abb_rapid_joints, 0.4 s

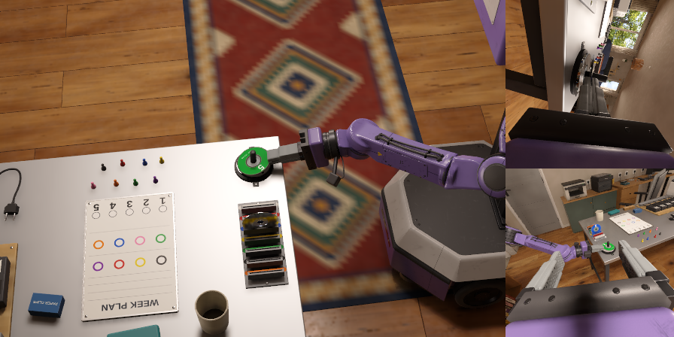R joints 130 58 38 121 34 -25 70, 479 -71 298, 29 92 -26, 95 -29 4, 94. L joints 18 38 130 93 -57 44 172, 612 205 32, 98 -4 -21, 21 -1 98, 1. Torso joints 771. Camera 693 1364 1602, -2 -58 -81, -100 9 -4
T_ROB_R: MoveAbsJ [129.7,58.5,38.3,120.5,33.7,-25.1,69.7], vmax, fine, tool0;
T_ROB_R: g_MoveTo 94.0;
T_ROB_L: MoveAbsJ [17.8,38.4,130.1,93.5,-57.2,43.6,172.0], vmax, fine, tool0;
T_ROB_L: g_MoveTo 0.6;
Set_torso [770.8];

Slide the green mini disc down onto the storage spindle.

T_ROB_L: MoveAbsJ [17.9,38.3,130.0,93.3,-57.3,43.5,172.1], vmax, fine, tool0;
T_ROB_L: g_MoveTo 11.6;
